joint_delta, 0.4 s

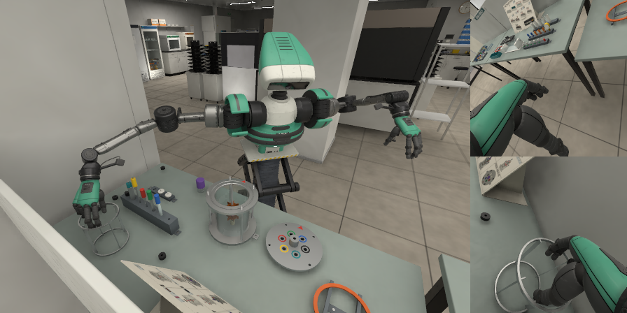R joints 94 103 -99 53 138 -56 -66, 322 -767 133, 9 -1 -100, 100 0 9, 66, tips 15 7 125, 24 88 126, 6 88 125, -10 40 66, -22 39 60. L joints 116 122 -84 132 91 -75 10, 340 440 263, 0 0 -100, -100 0 0, 96, tips 15 12 123, 21 -106 124, 4 -106 125, -13 -107 122, -28 -104 102. Torso joints 216. Base. Camera 963 -412 703, -84 19 -51, 22 97 -1

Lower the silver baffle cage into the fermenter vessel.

R500499496499503503497514t500491500i500509500m500509500r500500500l500500500 Lt500500500i500500500m500500500r500500500l500500500 B500500500
